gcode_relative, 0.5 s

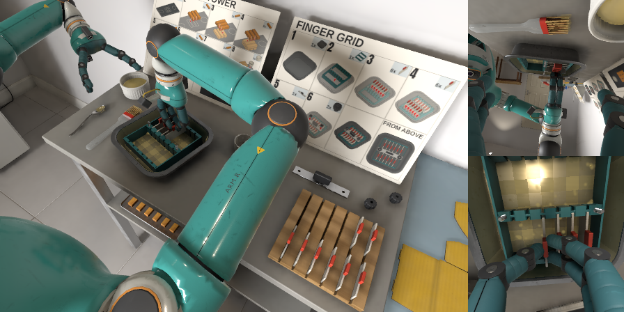R 537 -45 63, 1 4 -100, 47 88 4, 1, tips 0 -10 145, 12 8 146, -12 8 146. L 604 164 123, -41 -77 -49, 90 -44 -6, 126, tips 0 75 146, 12 -73 146, -12 -73 146. Camera 68 -328 594, 61 15 -78, 29 -96 4

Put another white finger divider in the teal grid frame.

T1 G91 G1 X0.0 Y0.1 Z1.9 A0.0 B0.0 C0.0 S6.5
T1 M100 (thumb) 0.0 -12.9 4.4
T1 M100 (index) 0.0 10.2 2.9
T1 M100 (middle) 0.0 11.4 3.3
